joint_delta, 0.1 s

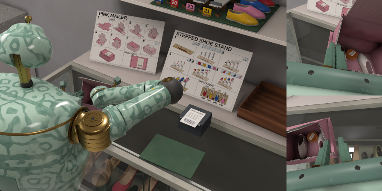R joints 100 31 -115 132 59 -101 141, 464 -98 152, 77 5 -63, 7 -100 1, 20. L joints 52 33 -89 125 13 -116 127, 473 112 117, 96 5 -28, 5 -100 0, 2. Torso joints 388. Base. Camera -617 -700 1105, 73 33 -60, 42 -91 2

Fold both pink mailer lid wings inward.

R534554542509574550511500 L501505499501498505501498 B500500500
